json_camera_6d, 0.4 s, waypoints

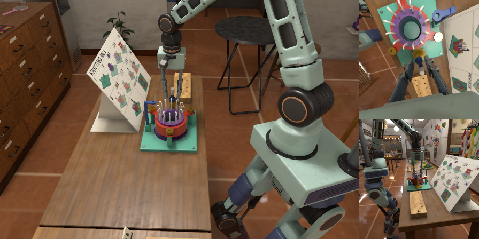R -29 -103 1062, -1 78 63, -100 -4 4, 36. Base. Camera 1573, 0 -78 -63
{"arm": {"position": [-0.029, -0.103, 1.062], "rotation": [-0.053, 0.627, -0.777, -0.999, -0.039, 0.036], "gripper": 0.036}, "base": [0.000, 0.000, 0.000]}

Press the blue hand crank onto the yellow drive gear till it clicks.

{"arm": {"position": [-0.029, -0.093, 1.070], "rotation": [-0.053, 0.622, -0.781, -0.999, -0.043, 0.034], "gripper": 0.036}, "base": [0.000, 0.000, 0.000]}
